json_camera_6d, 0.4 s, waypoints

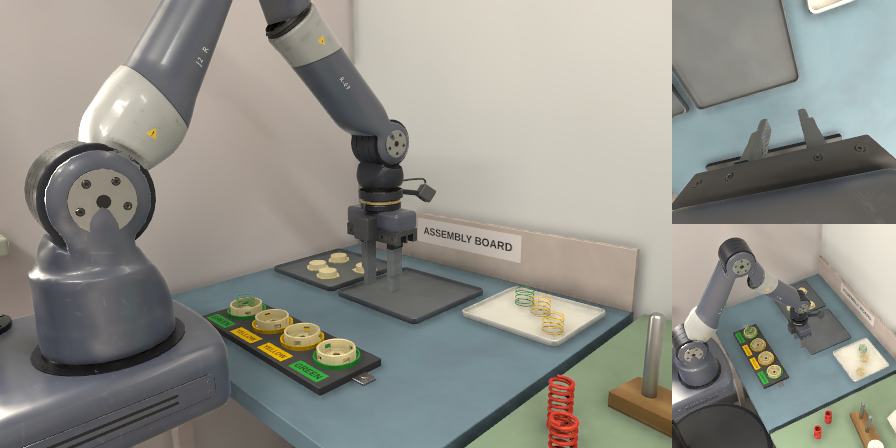R 74 92 853, 3 97 23, 65 16 -74, 42. Base. Camera 365, -4 -97 -23
{"arm": {"position": [0.074, 0.092, 0.853], "rotation": [0.757, -0.176, 0.630, 0.653, 0.156, -0.741], "gripper": 0.042}, "base": [0.000, 0.000, 0.000]}

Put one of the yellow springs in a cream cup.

{"arm": {"position": [0.218, 0.098, 0.824], "rotation": [0.756, -0.179, 0.629, 0.653, 0.152, -0.742], "gripper": 0.042}, "base": [0.000, 0.000, 0.000]}
